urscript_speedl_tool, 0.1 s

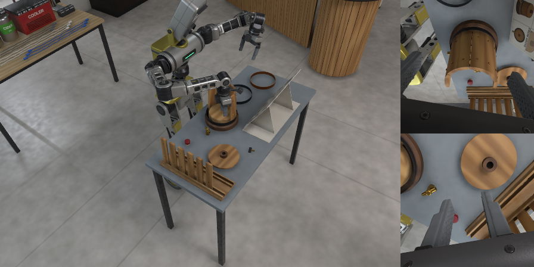R 57 1202 1287, 0 100 -3, 25 -3 -97, 36. L 216 1117 1692, -29 94 -19, 54 0 -84, 110. Base. Camera 1499, -4 73 69, 100 6 0

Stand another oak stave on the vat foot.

speedl(in_tool([-0.117, 0.261, 0.030, -0.01, -0.01, 0.84]), a=5) # right
rq_move(165) # right
speedl(in_tool([0.000, 0.000, 0.000, 0.00, 0.00, 0.00]), a=5) # left
rq_move(0) # left
set_base([0.000, 0.000, 0.00])
